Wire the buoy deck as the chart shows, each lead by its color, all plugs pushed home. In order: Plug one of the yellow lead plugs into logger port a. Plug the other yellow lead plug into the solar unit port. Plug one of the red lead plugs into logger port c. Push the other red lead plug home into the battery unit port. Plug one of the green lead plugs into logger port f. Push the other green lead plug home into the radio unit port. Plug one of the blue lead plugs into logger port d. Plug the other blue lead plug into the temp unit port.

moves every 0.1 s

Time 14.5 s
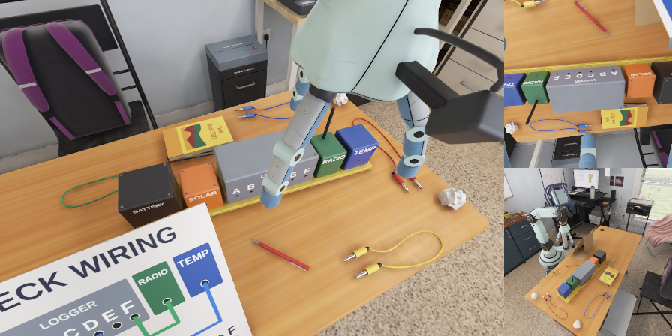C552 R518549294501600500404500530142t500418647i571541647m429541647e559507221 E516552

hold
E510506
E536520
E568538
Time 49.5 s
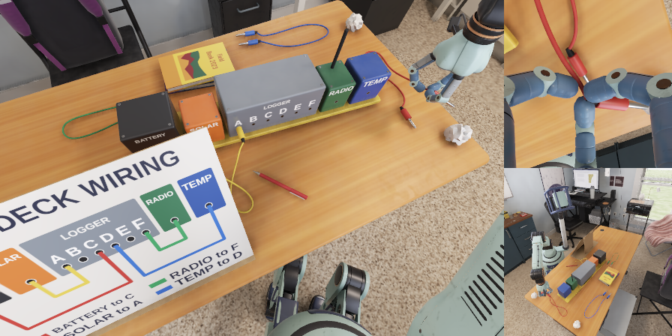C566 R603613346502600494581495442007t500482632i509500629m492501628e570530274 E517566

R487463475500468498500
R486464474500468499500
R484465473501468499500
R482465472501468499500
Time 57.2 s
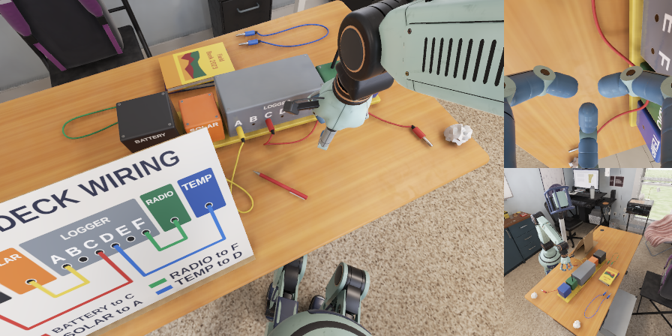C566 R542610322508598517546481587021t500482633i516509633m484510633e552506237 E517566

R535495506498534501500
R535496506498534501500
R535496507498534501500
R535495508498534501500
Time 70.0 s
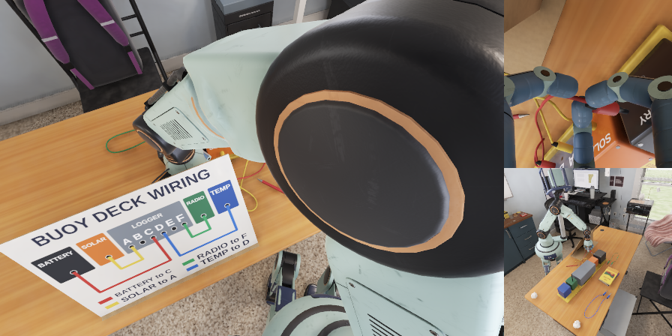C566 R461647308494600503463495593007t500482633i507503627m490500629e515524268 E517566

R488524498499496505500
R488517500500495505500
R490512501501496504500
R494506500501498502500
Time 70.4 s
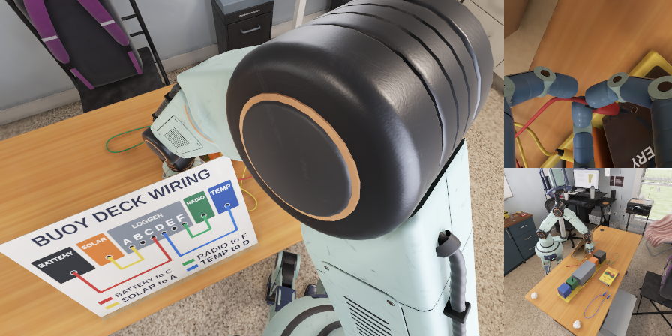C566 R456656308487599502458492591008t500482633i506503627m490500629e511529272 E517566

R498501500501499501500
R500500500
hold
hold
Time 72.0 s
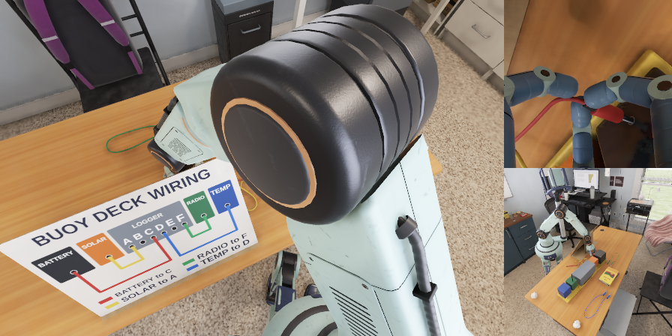C566 R454662311485598508462486592007t500482633i506502625m490499629e508532274 E517566

R500500502500501500500
hold
hold
hold
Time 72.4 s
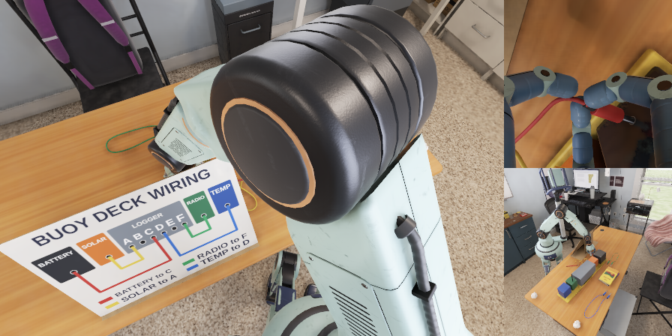C566 R454662311485598509463486592007t500482633i506502625m490499629e508532274 E517566

R499500503500504500500
R498501506501509500500
R498502507501511501500
R497501508501510501500
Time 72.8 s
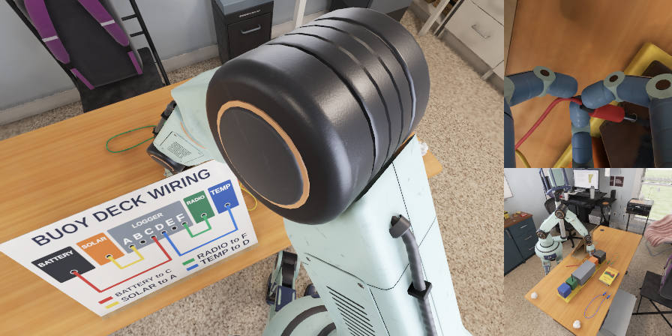C566 R454662313486598511473485595007t500481633i506500624m490498628e508533274 E517566

R497500509500509500500
R497500511500508500500
R496500513
R495500515500502501500
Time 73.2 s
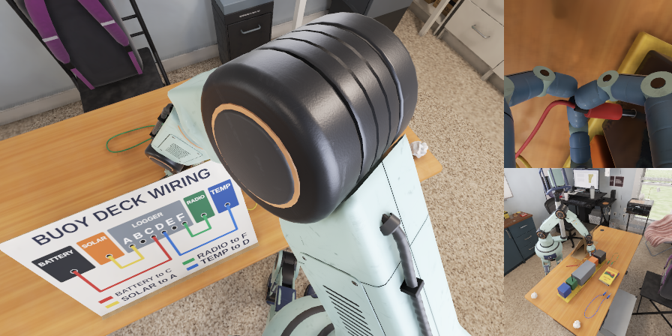C566 R453663315487598513483485597009t500481633i504494621m490495627e507534275 E517566

R494499517
R494498518
R496497514
hold
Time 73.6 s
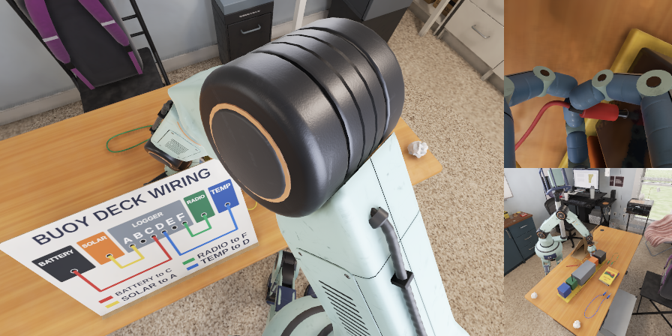C566 R453664317487598514484484597011t500481633i504491621m490492627e506535276 E517566

hold
R497497511
hold
R496496514
R496496515
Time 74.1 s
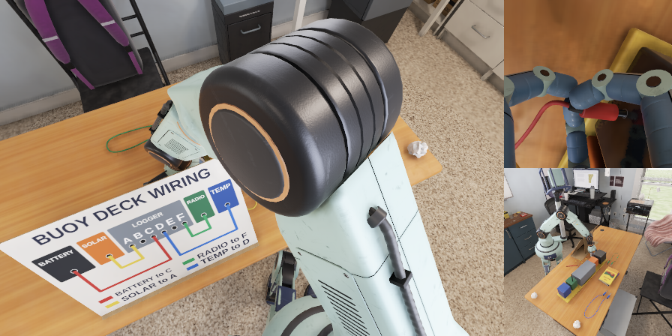C566 R452664318487598514484484597012t500481633i504491620m490492627e506536277 E517566

R496496515
hold
hold
hold
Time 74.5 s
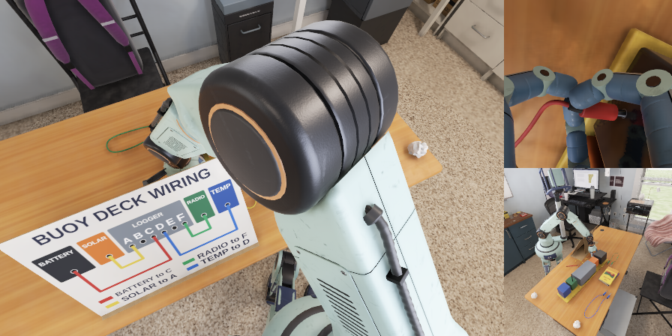C566 R452664319487598514484484597012t500481633i504491621m490492627e506536277 E517566

R500496504
R502496499
R504497495
R504497493
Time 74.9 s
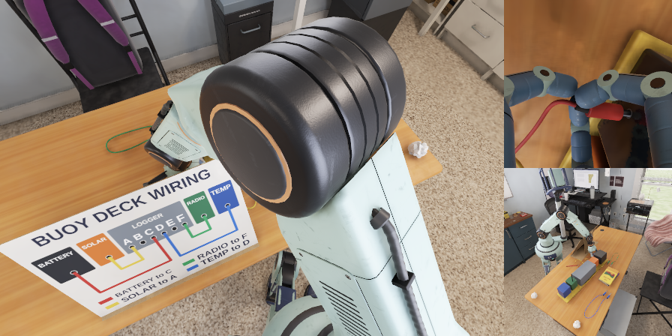C566 R452663317486598514484484597006t500481633i505496623m492498629e507535275 E517566

R503497495
hold
R502497499
hold
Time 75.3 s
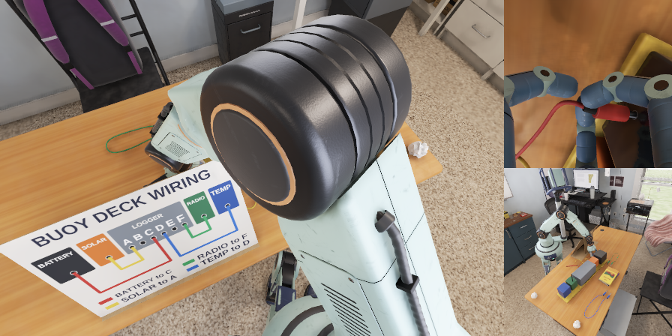C566 R453663315486598513483484597005t500482633i505500625m493502630e507534275 E517566

Ri504507505m497505500
Ri514512509m489509503
Ri515513509m488509503
Ri514511507m490508503
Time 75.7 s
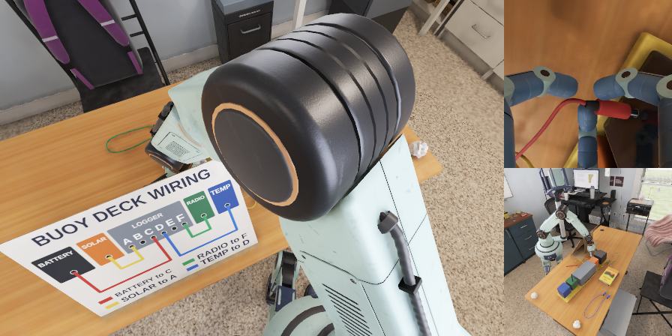C566 R453663315486598513483484597020t500482633i516509633m484509632e507534275 E517566

R500500500500499499500i504503502m497502501
R500499500500496498500i497497499m502498500
R500498499500493497500i495496497m504497499
R501497499500492496500
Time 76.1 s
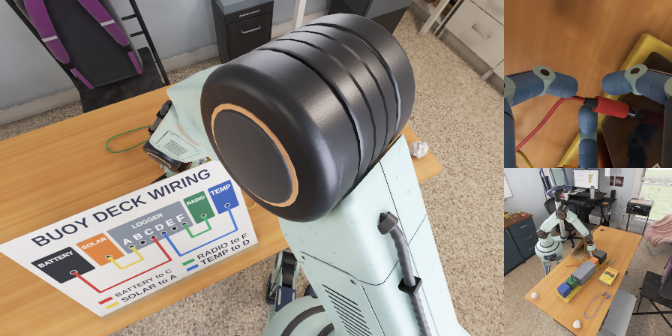C566 R453662315488598513478485596024t500482633i518511634m483510633e507534274 E517566

R501497499500492496500
R500498500500495498500
Ri499499500
hold
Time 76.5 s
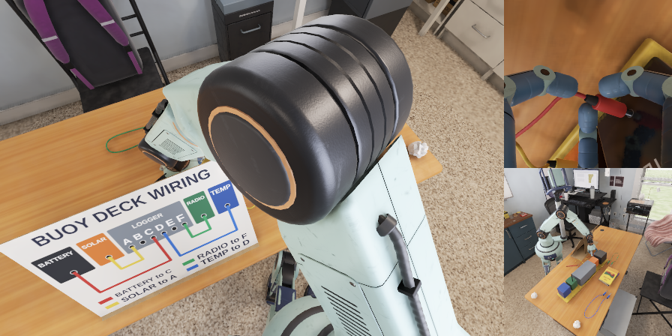C566 R453661315491599512470486594021t500482633i516509633m484509633e506534274 E517566

hold
R500499500
hold
R500499500
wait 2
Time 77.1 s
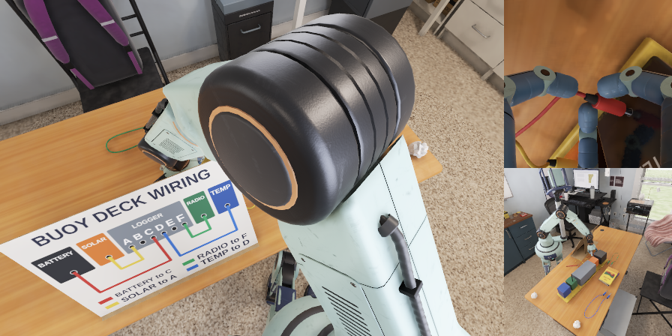C566 R453661315491599512470486594020t500482633i515509633m484509633e506534274 E517566

Ri492495502m508495502
Ri490494499m509495500
Ri486492489m514492489
Ri486493489m514493489
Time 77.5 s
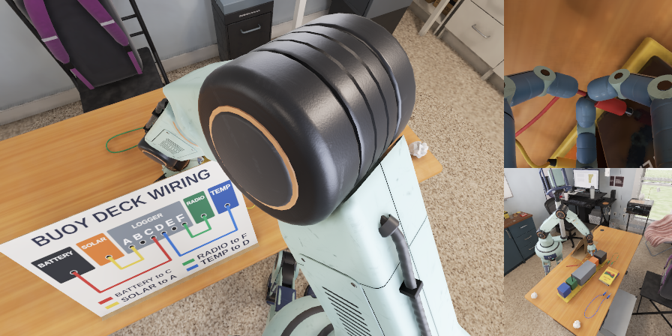C566 R453661315491599512470486594009t500482633i508503631m490503631e506534274 E517566

Ri490497493m511497492
Rm509500496
Rm508501497
Ri491499495
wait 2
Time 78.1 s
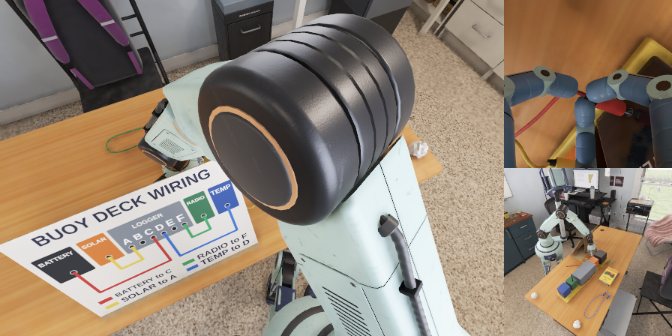C566 R453661315491599512470486594008t500482633i508502631m490502631e506534274 E517566

R499500503
R498500507
R497500509
R496500511
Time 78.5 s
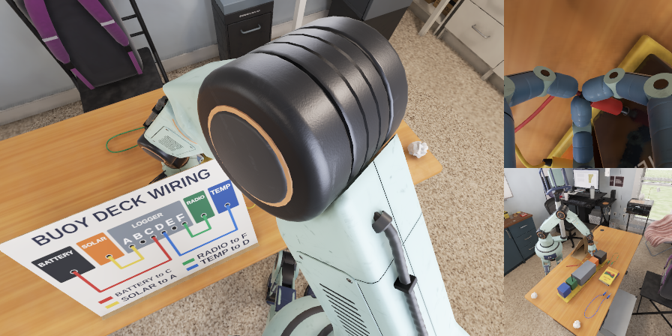C566 R453661317491599512470486594008t500482633i508498630m490498630e506535275 E517566

R496500512
R496500512
R497500509
Ri491504497
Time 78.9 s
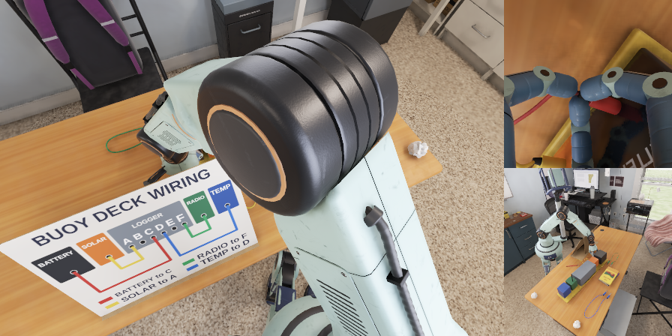C566 R452661320491599512470486594009t500481633i508497630m491497629e506536276 E517566

R498499504m508506498
hold
R498500503
R499500501
R500500498
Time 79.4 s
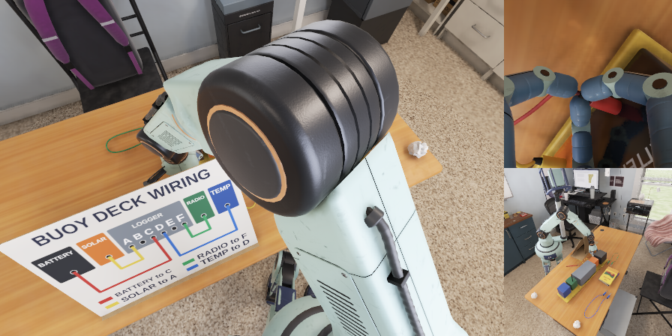C566 R452661319491599512470486594008t500481633i508499630m490498630e506536276 E517566

R501500495
R502500494
hold
hold
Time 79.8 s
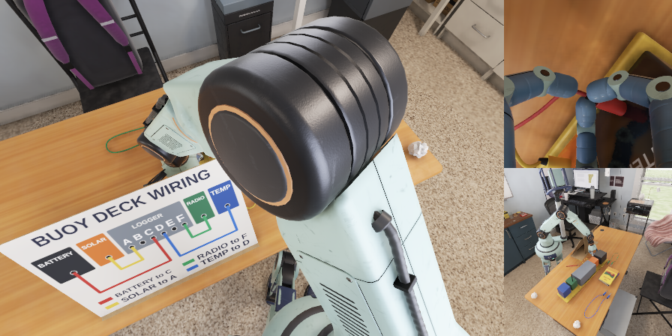C566 R453661318490599512470486594009t500482633i508503632m490504632e506535275 E517566

hold
Ri510507501m493506501
Ri511508501m492508501
Ri512508501m492508501
R500499499i504502501m494505501
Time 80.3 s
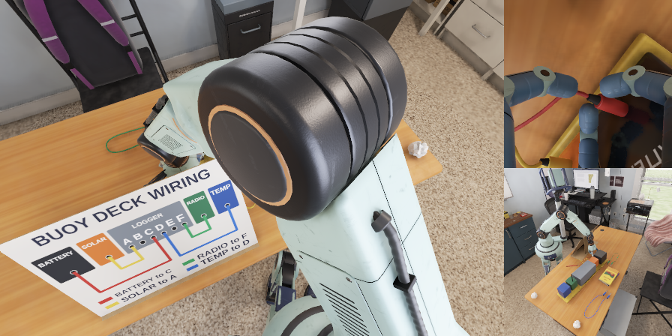C566 R453661317491599512470486594024t500482633i518511633m483511633e506535275 E517566

R501492498i499499500m499500500
R501483496499501500500m502498500
R500474494498506501500
R498468494497512502500m502498500
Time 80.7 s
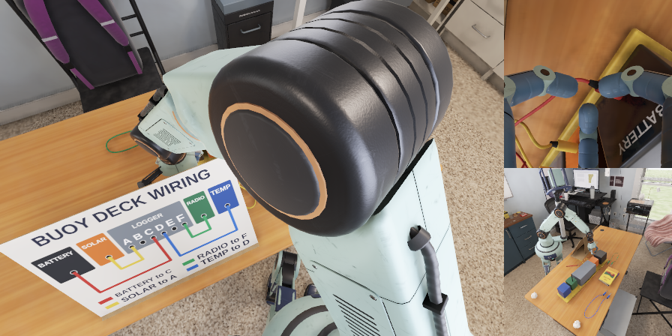C566 R453652315490599511476487596022t500482633i516509632m484510633e509531272 E517566

R492465498496520503500
R486465505496528504500
R481469514496531505500
R479473522497532505500
